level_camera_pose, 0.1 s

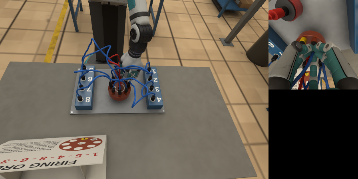R 33 604 464, -15 98 -9, 27 -5 -96, 6, tips 0 -11 144, 10 -3 144, 6 9 144, -6 10 145, -10 -5 145. Base. Camera 1537, 10 84 54, 99 -12 0
R508651366485598491527495404006t500500500i500500500m500500500r500500500l500500500 B500500500

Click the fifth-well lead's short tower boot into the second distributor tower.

R508651366485599491527495404032t500486503i514496503m509511503r491510502l486498502
